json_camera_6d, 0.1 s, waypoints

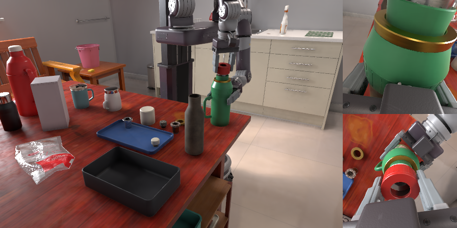R 213 -189 1031, 0 86 52, 97 -12 21, 58. L 206 -66 1075, -63 52 -58, -76 -25 60, 86. Base. Camera 1252, -3 -91 -41
{"right": {"position": [0.213, -0.189, 1.031], "rotation": [-0.241, -0.503, 0.830, 0.970, -0.124, 0.207], "gripper": 0.058}, "left": {"position": [0.206, -0.066, 1.075], "rotation": [-0.168, -0.817, -0.552, -0.761, -0.249, 0.599], "gripper": 0.086}, "base": [0.000, 0.000, 0.000]}

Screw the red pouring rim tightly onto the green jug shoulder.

{"right": {"position": [0.213, -0.185, 1.033], "rotation": [-0.239, -0.440, 0.865, 0.971, -0.119, 0.208], "gripper": 0.048}, "left": {"position": [0.206, -0.066, 1.075], "rotation": [-0.159, -0.821, -0.549, -0.755, -0.257, 0.603], "gripper": 0.073}, "base": [0.000, 0.000, -0.001]}
